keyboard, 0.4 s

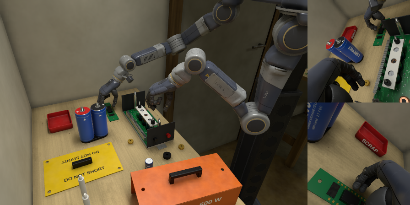R -214 573 918, 0 100 0, -89 0 -45, 29, tips 15 25 124, 23 68 125, 6 70 125, -9 42 56, -22 42 51. L 34 432 688, 0 100 0, 95 0 -31, 30, tips 15 -24 125, 24 -69 125, 6 -69 125, -10 -40 66, -21 -39 60. Base. Camera 611, 1 51 86, 100 -3 0

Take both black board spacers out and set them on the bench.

R> d13 r79 s5 q4 ring -1 0 5 little 1 -2 5 L> a11 f35 w23
